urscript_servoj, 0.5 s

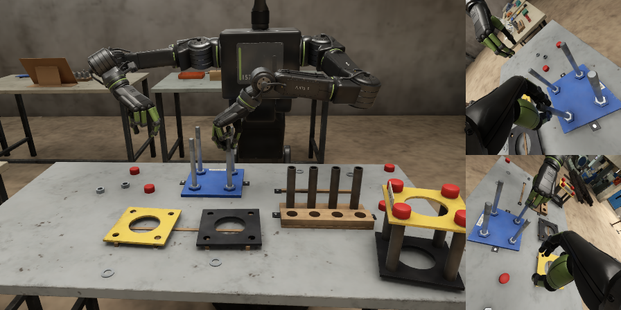R joints 67 78 -59 101 115 -74 -50, 420 -338 1016, 1 0 -100, 35 94 0, 44, tips 15 18 124, 24 77 125, 7 77 125, -10 40 66, -21 39 60. L joints 75 17 -79 102 81 -63 -6, 390 -95 961, 1 1 -100, -4 100 1, 7, tips 15 -33 124, 24 -55 125, 6 -57 125, -10 -43 56, -22 -42 51. Torso joints 432. Base. Camera 1400 13 1359, -92 -9 -39, -8 100 -3
servoj([1.1716, 1.3679, -1.0338, 1.7709, 2.0009, -1.2906, -0.8719]) # right
rq_move(138) # right
set_thumb([0.015, 0.018, 0.124]) # right
set_index([0.024, 0.077, 0.125]) # right
set_middle([0.007, 0.077, 0.125]) # right
set_ring([-0.010, 0.040, 0.066]) # right
set_little([-0.021, 0.039, 0.060]) # right
servoj([1.3113, 0.3033, -1.3742, 1.7806, 1.4069, -1.0977, -0.1087]) # left
rq_move(235) # left
set_thumb([0.015, -0.033, 0.124]) # left
set_index([0.024, -0.055, 0.125]) # left
set_middle([0.006, -0.057, 0.125]) # left
set_ring([-0.010, -0.043, 0.056]) # left
set_little([-0.022, -0.042, 0.051]) # left
set_torso([0.432])
set_base([0.000, 0.000, 0.0000])

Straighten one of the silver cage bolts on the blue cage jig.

servoj([1.1906, 1.0602, -1.1287, 1.6007, 1.8661, -1.2403, -0.9341]) # right
rq_move(112) # right
set_thumb([0.015, 0.013, 0.124]) # right
set_index([0.024, 0.082, 0.125]) # right
set_middle([0.007, 0.081, 0.125]) # right
servoj([1.3450, 0.2984, -1.3453, 1.7800, 1.4507, -1.1292, -0.1153]) # left
rq_move(111) # left
set_thumb([0.015, -0.011, 0.124]) # left
set_index([0.024, -0.082, 0.125]) # left
set_middle([0.006, -0.082, 0.125]) # left
set_ring([-0.010, -0.041, 0.060]) # left
set_little([-0.022, -0.040, 0.055]) # left
set_torso([0.431])
set_base([0.000, 0.000, 0.0001])
